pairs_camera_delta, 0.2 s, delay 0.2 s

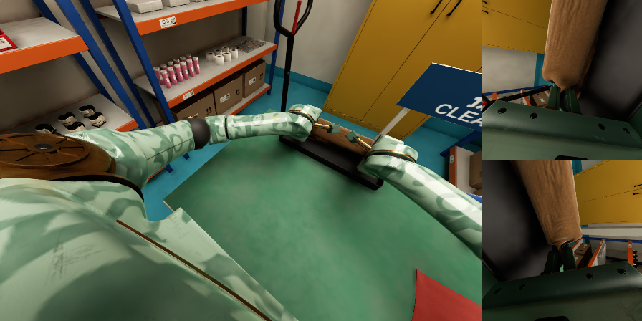R 430 -26 528, 51 -14 85, 38 -85 -37, 7. L 266 -134 611, 52 -14 84, -37 85 37, 8. Base. Head 40 53. Camera 1266, 0 -60 -80

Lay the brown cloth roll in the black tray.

R: position x=-15 y=+21 z=+0 rotation rx=-0.5 ry=-0.5 rz=+0.4 grip=-2 | L: position x=-12 y=+22 z=-2 rotation rx=-1.0 ry=-0.1 rz=+0.4 grip=-3 | base forward=+0 left=+0 turn_left=+0.0
